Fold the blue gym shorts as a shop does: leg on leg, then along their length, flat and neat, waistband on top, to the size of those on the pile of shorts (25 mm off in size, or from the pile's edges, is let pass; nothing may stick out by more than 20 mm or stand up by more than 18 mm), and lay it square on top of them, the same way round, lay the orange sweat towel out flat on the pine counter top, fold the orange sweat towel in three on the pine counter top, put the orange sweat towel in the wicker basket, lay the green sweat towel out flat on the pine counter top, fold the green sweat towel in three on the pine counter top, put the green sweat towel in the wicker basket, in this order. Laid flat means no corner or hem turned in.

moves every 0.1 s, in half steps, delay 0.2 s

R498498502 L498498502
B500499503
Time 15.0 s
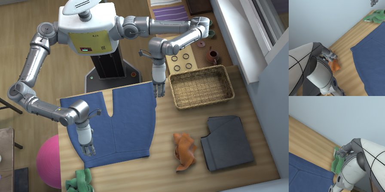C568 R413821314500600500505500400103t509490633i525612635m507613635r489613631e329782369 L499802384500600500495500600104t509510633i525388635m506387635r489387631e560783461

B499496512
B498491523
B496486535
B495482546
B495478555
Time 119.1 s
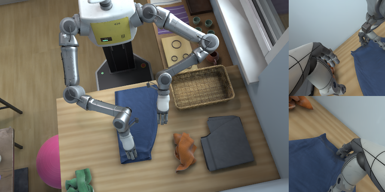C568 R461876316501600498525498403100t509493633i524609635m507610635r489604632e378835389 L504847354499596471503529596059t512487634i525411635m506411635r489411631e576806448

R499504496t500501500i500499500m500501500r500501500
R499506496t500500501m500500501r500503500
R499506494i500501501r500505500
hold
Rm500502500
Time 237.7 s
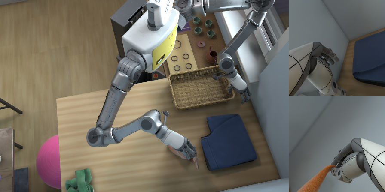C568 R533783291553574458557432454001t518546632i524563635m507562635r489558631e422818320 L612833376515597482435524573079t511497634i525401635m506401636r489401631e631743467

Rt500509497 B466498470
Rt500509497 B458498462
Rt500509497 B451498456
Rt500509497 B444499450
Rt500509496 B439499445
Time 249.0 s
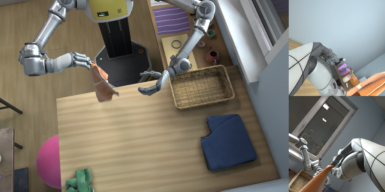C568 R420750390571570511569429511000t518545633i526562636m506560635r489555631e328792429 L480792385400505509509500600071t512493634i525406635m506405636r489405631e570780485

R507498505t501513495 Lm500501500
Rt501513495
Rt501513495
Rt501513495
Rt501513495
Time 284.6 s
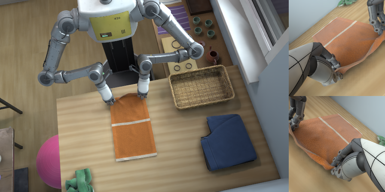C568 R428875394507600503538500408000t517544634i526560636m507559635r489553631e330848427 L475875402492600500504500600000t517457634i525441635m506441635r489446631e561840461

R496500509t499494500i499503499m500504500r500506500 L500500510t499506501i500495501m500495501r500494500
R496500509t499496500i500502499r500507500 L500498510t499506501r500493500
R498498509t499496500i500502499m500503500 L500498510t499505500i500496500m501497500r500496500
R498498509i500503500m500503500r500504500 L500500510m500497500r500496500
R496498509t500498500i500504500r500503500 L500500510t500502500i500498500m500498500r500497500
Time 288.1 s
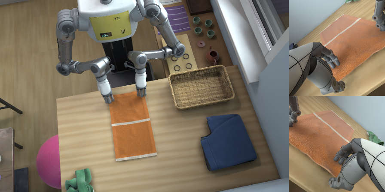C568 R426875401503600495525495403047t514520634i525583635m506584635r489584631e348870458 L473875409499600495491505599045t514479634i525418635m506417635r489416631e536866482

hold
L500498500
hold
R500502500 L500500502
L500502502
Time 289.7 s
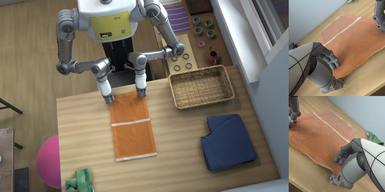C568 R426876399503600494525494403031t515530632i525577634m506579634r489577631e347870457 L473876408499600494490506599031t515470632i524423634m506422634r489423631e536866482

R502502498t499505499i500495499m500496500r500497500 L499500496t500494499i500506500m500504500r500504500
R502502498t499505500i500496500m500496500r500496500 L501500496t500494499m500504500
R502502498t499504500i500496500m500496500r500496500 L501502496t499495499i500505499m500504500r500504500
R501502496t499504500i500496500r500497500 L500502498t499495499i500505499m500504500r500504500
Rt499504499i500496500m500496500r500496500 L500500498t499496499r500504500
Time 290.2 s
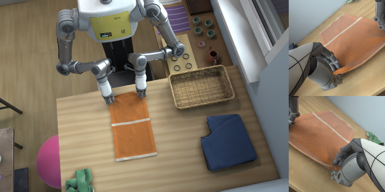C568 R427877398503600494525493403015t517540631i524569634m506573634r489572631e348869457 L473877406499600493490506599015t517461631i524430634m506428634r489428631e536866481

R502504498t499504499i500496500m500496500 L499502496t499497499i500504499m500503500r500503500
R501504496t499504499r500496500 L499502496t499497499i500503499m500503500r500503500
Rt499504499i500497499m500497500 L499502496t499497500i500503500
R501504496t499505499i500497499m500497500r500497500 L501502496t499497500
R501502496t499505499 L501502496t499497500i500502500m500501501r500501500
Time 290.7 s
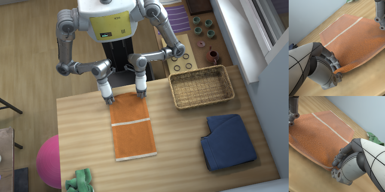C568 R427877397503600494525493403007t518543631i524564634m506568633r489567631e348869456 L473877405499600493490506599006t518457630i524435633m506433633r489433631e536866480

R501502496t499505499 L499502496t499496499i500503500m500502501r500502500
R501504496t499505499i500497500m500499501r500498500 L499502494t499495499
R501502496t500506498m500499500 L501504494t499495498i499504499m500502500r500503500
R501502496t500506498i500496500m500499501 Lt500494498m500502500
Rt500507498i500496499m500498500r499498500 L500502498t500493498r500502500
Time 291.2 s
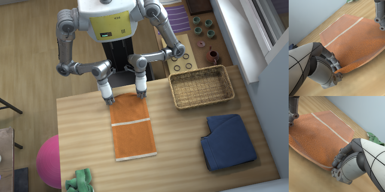C568 R427877396503600494525493403004t518543632i524563633m506564633r489564631e349869455 L473877404499600493490507599004t518457632i524437634m506436633r489436631e536865479

Rt500507498 L500502498t500493498i500504499
R500502500t500508498i499496499m500498500 L500504498t500493498
Rt500508497r500499500 L500504500t500493498
R500504500t500508497i499495499m500498500r500499500 Lt500493498m500501500r500501500
Rt500508497r500498500 Lt500493498
Rt500508498m500498500 Lt500493498i499505499m500502500
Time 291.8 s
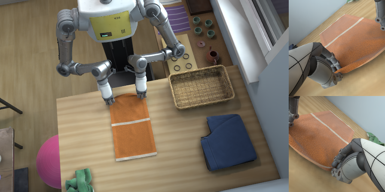C568 R427876395503600494525493403002t518543632i524562634m506563634r488561631e349869454 L474877403499600493490507599003t518456632i524438634m506437633r489439631e536865479

Rt500509497i500495498 Lt500493498
Rt500509497m500498500 Lt500492498
Rt500509496i500494498m500497499 Lt500492497i500505498m500502500r500501500
Rt500509497 Lt500491497
R500502500t500509497 L500502500t500491497i500506498m500503500
R501492496502500500500t500509497 L501494494t500491497
R504482489t500509497m500498500r500499500 L501482487t500491497
R503474483t500509497 L503472483502500502500t500491497i499506498r500501500
R503468483502500502500t500508497r500499500 L503468483t500491497m500503499
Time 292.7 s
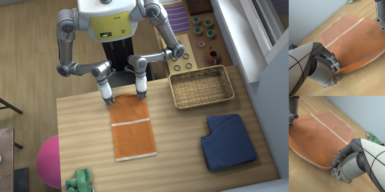C568 R428875394503600495525494403000t518545632i525561634m506561634r488560631e350869452 L474875402499600494490506599002t518457632i525438634m506438635r489440631e535865477

R503466483t500508497i499494498m500498499 L503468483t500490497
R504466481t500508497r500499500 L504468481502500500500t500490497r500501500
R504468479500500500500t500508497 L504468479t500490496i499507498
R504468479502500500500t500508497 L503468477t500490496m500504498
R505468476t500508497 L505468476502500500500t500490496
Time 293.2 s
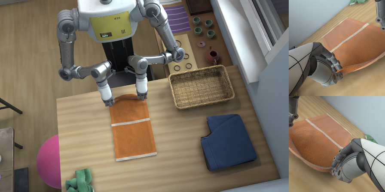C568 R428868389503600496525495403000t518545632i525561634m506561634r488559631e354868445 L475868397498600496490504599002t518456633i525438634m506437635r489441631e534864470

R505470476502500502500t500508497 L505468474t500490497r500501500e502482459
R505472474t500508497 L505470474502500500500t500490497
R504474473502500500500t500508497 L504474473t500490497
R504476473502500500500t500508497 L504476473502500500500t500490496m500504499
R504478473502500502500t500508497 L504478473t500490496
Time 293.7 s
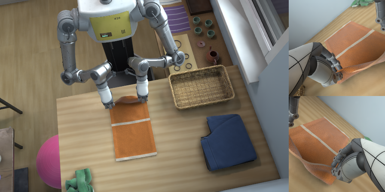C568 R430860382502600498525498403000t518545632i525561634m506561634r488558631e360865436 L476860390498600497490502599002t518456633i525438635m507438635r489442631e533860460

R504480473t500508497e509482465 L506480470502502502500t501490496i499508498
R504484471502502500500t500508497 L506484470t501489496
R504488471502500500500t500508497 L506488470502500500500t501489496
R506492470t500508497 L504492471t501488496m499505498r500501500
R506496470502500500500t500508497 L504496471502500500500t501488496
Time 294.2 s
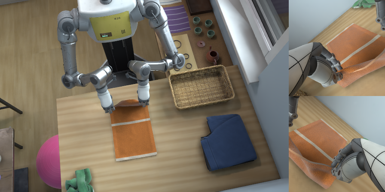C568 R431855373502600501525501403000t518545632i525561634m506561634r488558631e364861426 L478855381498600500491500600002t517457633i525439635m507438635r489443631e532856451

R504500471t500508497 L506500470t501488496
R504502471502500502500t500508497 L508502470502500502500t501488496i498508497
R504508473t500508497 L506506470t501488496
R506510472t500508497 L504510471502500500500t501488496
R504512473502500500500t500509497 L504514473t501488495
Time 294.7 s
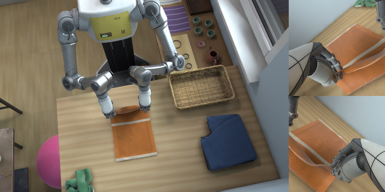C568 R433856365501600504525503403000t518545632i525561634m506561634r488558631e366858422 L479856372497600503491497600002t517457633i524439635m506439635r489443631e532853446

R504516473t500509497 L504516473500500500500t501488495
R505520474502500500500t500508497 L507518474500500502500t501488495r500501500
R505522474t500508497i498493498 L507520474502500502500t501487496
R503522475500502500500t500509497 L505524474t501487496
R503524477500500500500t500509497m500498500 L503524477t501487495
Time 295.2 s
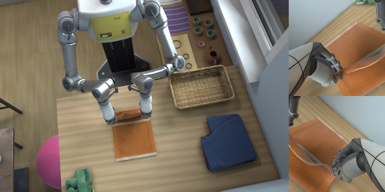C568 R434861357501600506525505403000t518546632i525561634m506561634r488558631e366857420 L481861364497600505491495599002t517457633i524439635m506439635r489444631e531852445

R504526479502500500500t500509497r500499500 L504526479500500500500t501488495
R504526481t500509497m500497500 L504526479502500500500t501488495i499509497m500505498
R504526481t500510496i499492498m500497499 L504528481t501487495
R504528481500500502500t500510496r500499500 L504528481t501487495
R504528479502500502500t501510496m500497499 L504532481502500502500t501487495e501498496
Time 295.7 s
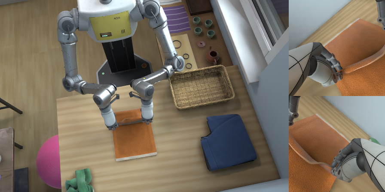C568 R435868351501600507525507403000t518545633i524561635m506560635r488557631e367857420 L482867358498600506491493599002t517457633i525439635m506439635r489444631e531852444

R506526480t501511496i499492497r500499500 L505532483t501487495
R507524484t501511496 L507528484t501487495
R507512492t501511496r500499500 L505516493t501487495
Rt501511496m500497499 Lt501487495
Rt501511496 Lt501487495
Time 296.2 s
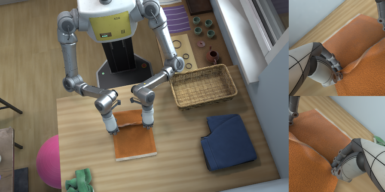C568 R436875346500600509525508403000t518545633i524560635m506559635r488556631e368857419 L482874353497600508491492599001t517457633i525439635m506439635r489444631e530851443

R498496502500500500500t501511496 Lt501487495
R500498502t501511496 Lt501487495
Rt501511496 Lt501487495
Rt501511496 Lt501487495
Rt501511496i499491497 Lt501487495
Rt501511496 Lt501487495
Rt501511496 Lt501487495
Rt501511496r500499500 Lt501487495
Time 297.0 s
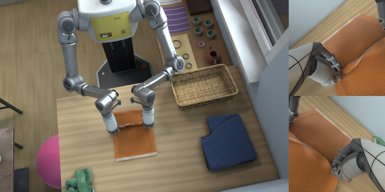C568 R436874347500600509525508403000t518546633i525560635m507559635r488556631e368857419 L483874354497600508491492599001t517457633i525439635m506439635r489444631e530852443

Rt501511496 Lt501487495
Rt501511496 Lt501487495e514486491
Rt501511496 Lt501487495e548458478
Rt501511496 Lt501487495e571430467
Rt501511496 Lt501487495e572416464
Rt501511496 Lt501487495e564410462
Rt501511496m500496499 Lt501487495e555406460
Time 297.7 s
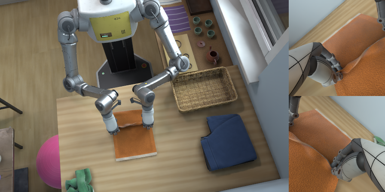C568 R436874347500600509525508403000t518546633i525560635m507559635r488555631e368857419 L482874354497600508491492599001t517457633i525439635m506439635r489444631e539844440

Rt501511496 Lt501487495e545402460
Rt501511496 Lt501487495e535400460
Rt501512496m499496498 Lt501487495e524400460
Rt501512496i498490497 Lt501487495e514426470
Rt501512496r500499500 Lt501487495
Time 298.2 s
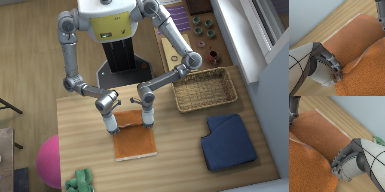C568 R436874347500600509525508403000t518546633i525561635m507559635r488555631e368857419 L483874354497600507491493599002t517457633i525439635m506439635r489444631e554814428

Rt501512495 Lt501487495
Rt501512495 Lt501487495
Rt501513495i498490496m500496498 Lt501487495
Rt501513495 Lt501487495
R500496498t501513495r500499500 Lt501487495
R499492494t501513495m500497499 Lt501487495
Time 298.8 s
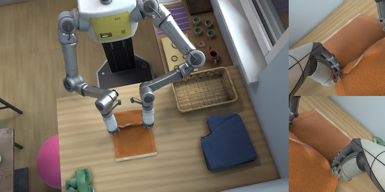C568 R436874347500600508525508403000t518546633i525560636m506557634r488554631e368857419 L483874354497600508491492599002t517457633i525439635m506439635r489444631e555810426

R502492489t501513495 Lt501487495
R501494485t501513495 Lt501487495
R503498483t501513495 Lt501487495
R503500483t501513495 Lt501487495
R501504487t501513495 Lt501487495
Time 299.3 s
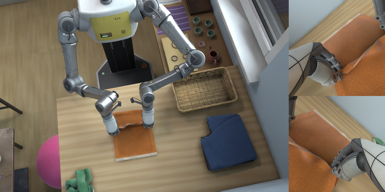C568 R436873344500600509525508403000t518546633i525560636m506557635r488553631e369856417 L483874354497600508491492599002t517457633i525439635m506439635r489444631e555810426

R500506492t501512495 Lt501487495
R501504494t500508497i499493497m500499499r500503500 L500498500t501491497i499506498m500503499r500498500
R501500494496500499500t500502500i499496499m500501500r500505500 L500498498498500498500t500498499i500502499m500501499r500495500
R501498496t499493501i500503500m500506501r500508500e495496497 L499498494496500499500t499507501i500495500m500495500r500491500
R499498496496500499500t499494501i500500499m500503501 L501500494496500499500t499504501i500498500m500498500r500494500
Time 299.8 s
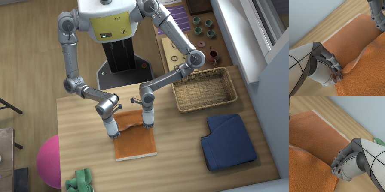C568 R437874340500600508525507403000t518546633i525560636m506558635r488555631e370855416 L483874353497600507491493599002t517457633i525439635m506439635r489443631e555810426

R499498496496500499500t498491501i500504500m500505501r500507500 L501498494496500499500t499508501i500495500m501495500r500493500
R501498496496500499500t499497500i500501500m501500500r500502500 L499498496496500501500t499504500i500498500m500499500r500497500
R501498496496500499500t499496500i500504500m500504500r500504500 L499498496496500501500t499506500i500495500m500495500r500495500
R501498496496500499500t500500499i500501500m500501500r500501500 L501498496494500499500t500501500i500499500m500499500r500499500
R501498496496500499500t499497500i500504500m500504500r500504500 L499498496t499503500i500496500m500496500r500496500
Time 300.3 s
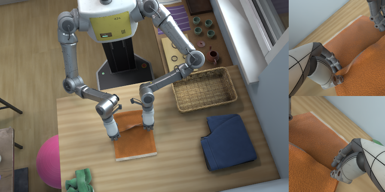C568 R437874338501600504525504403008t516538634i525563635m507562636r488563631e369854416 L483874351497600504491496600014t516465634i525434635m506434635r489434631e555811426

R501498496496500499500t500499500i500501500m500501500r500501500 L499498496496500499500t500501500i500499500m500498500r500498500
R501498496496500499500t499496500i500504500m500504499r500504500 L499498494496500499500t499505500i500495500m500495500r500495500
R501498496496500499500t500499500i500501500m500501500r500501500 L499498496496500501500t500501500i500499500m500499500r500499500
R501498496495500497500t499496500i500504500m500504500r500504500 L501498496496500501500t499504500i500496500m500496500r500496500
R501498496496500499500t499494500i500506500m500507500r500507500 L501498496496500499500t499506500i500494500m500494500r500494500
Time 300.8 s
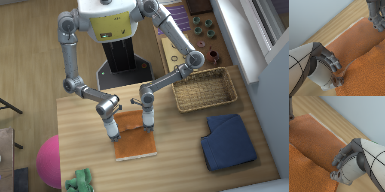C568 R438874337502600501525500403016t516535634i525567635m506567635r488567631e369854416 L483874349498600500491500600024t515469634i525430635m506429635r489429631e554812427

R499496496t498490500i500510500m500510500r500510500 L500498498496500499500t498509500i500490500m500490500r500490500
Rt498489500i500511500m500511500r500511500 Lt498509500i500490500m500491500r500491500
Rt498490500i500510500m500510500r500510500 Li500494500r500494500
Rm500506500
hold
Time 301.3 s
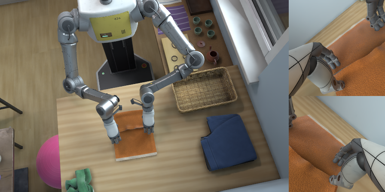C568 R438874335502600499525498403041t514522634i525579635m506580635r488580631e369854416 L483874348498600497491503600045t514480634i525418635m506418635r489418631e554812427

hold
L500496500
R500486498 L499484496
R501474494 L500472492
R501472485 L503472483e497476486
R504476479500502498500 L505478474
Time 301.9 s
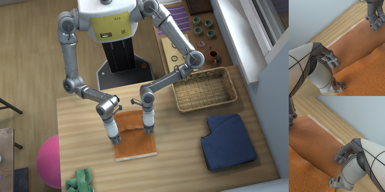C568 R438873335502600499525498403047t513519634i525582635m506582635r488584631e369854415 L483873348498600497491503600047t513481634i525418635m506418635r489417631e554812427

R504482471 L505482464
R505486466 L506486460502500500500
R506490460 L507488454
R506492458500502502500 L508492449500502500500
R505494456 L507494447
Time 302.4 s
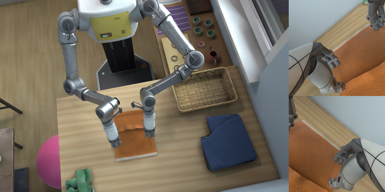C568 R439868328503600499524498403047t513519634i525582635m506582635r488584631e372850410 L485868340498600498491502600047t513481634i525418635m506418635r489417631e553807423

R507496454500502500500 L509496445500502500500e472488475
R507500454 L511500445e468490474
R507502454 L509502445500500500500e464494475
R507504454500500500500 L509504447
R505508456 L507506447
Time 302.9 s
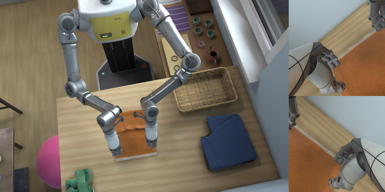C568 R441867316502600500523500403047t513519634i525582635m506582635r488584631e377843403 L487867325498600499493501600047t513481634i525418635m506418635r489417631e546804417

R504510460500502500500 L509510453500502500500
R505512464 L508512460
R506514470 L505514464
R504518479 L504516471
R501522485 L502522481
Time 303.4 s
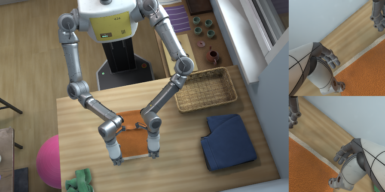C568 R443870304502600501522501402047t513519634i525582635m506582635r488584631e383836397 L490870311498600501494499600047t513481634i525418635m506418635r489417631e537804412

R500526490 L502526489
R499516496 L501518496
R500504502
hold
hold
